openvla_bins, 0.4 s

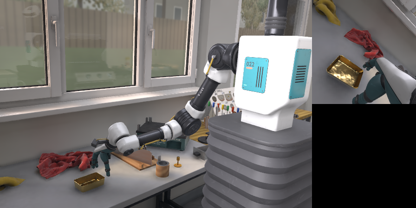R -243 290 1224, -4 97 22, -70 -19 69, 87, tips 15 -4 125, 24 98 126, 6 98 126, -10 40 66, -22 39 60. Base. Camera 1394, 4 -97 -22

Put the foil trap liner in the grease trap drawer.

109 130 119 128 128 128 233 128 128 128 128 128 128 128 128 128 128 128 128 128 128 128 128 128 128
